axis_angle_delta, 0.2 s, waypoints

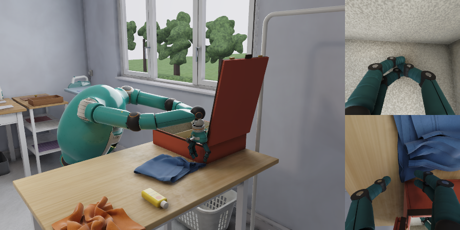R 697 -221 63, 3 12 -99, -87 49 3, 50, tips 0 -34 146, 12 33 147, -12 33 147. L 723 -42 20, 47 -29 -83, -54 -84 -1, 0, tips 0 -2 141, 12 -3 144, -12 10 136. Base. Camera 951 -1544 624, -28 93 -25, 96 28 -1

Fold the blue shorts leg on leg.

right position: 0.1 0.0 -0.1; rotation: 0.07 0.99 -0.07 0.1; gripper: 5.0; thumb: 0.0 0.0 0.0; index: 0.0 0.0 0.0; middle: 0.0 0.0 0.0
left position: -0.6 0.4 -0.2; rotation: 0.80 0.60 0.05 1.5; gripper: 0.1; thumb: 0.0 -1.8 -1.2; index: 0.0 1.5 -0.8; middle: 0.0 0.4 0.0
base: 0.0 0.0 0.0
